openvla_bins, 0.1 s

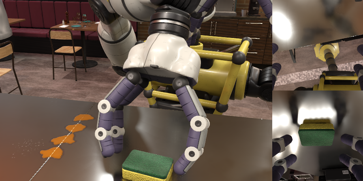R 23 125 557, -17 98 -6, 93 14 -33, 126, tips 29 -78 235, 29 73 235, -29 74 235, -29 -73 235. L 253 -122 738, 0 92 39, -90 -17 40, 202, tips 29 117 235, 29 -117 235, -29 -117 235, -29 117 235. Camera 395, 0 -92 -39

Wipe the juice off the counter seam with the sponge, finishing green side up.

127 131 128 128 128 128 138 128 131 128 128 125 128 128 125 128 128 132 128 128 128 128 128 128 128 255 128 128 128 128 128 128 128 128 128 128 128 128
